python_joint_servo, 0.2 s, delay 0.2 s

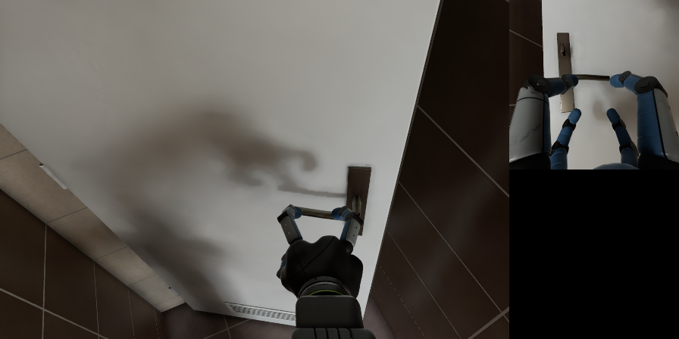R joints 129 72 136 138 -40 49 -41, 368 -54 1108, 74 35 -57, 15 74 65, 70, tips 0 -43 147, 43 0 147, 0 43 146, -43 0 147. Camera 135 -155 1613, 49 38 -78, 42 -89 -17
arm.servo_j([2.246, 1.259, 2.377, 2.401, -0.692, 0.849, -0.717])
arm.gripper.move(0.070)
arm.move_thumb(0.000, -0.043, 0.147)
arm.move_index(0.043, 0.000, 0.147)
arm.move_middle(0.000, 0.043, 0.146)
arm.move_ring(-0.043, 0.000, 0.147)

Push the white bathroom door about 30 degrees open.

arm.servo_j([2.250, 1.260, 2.380, 2.398, -0.683, 0.855, -0.724])
arm.move_middle(0.000, 0.042, 0.146)
arm.move_ring(-0.044, 0.000, 0.147)
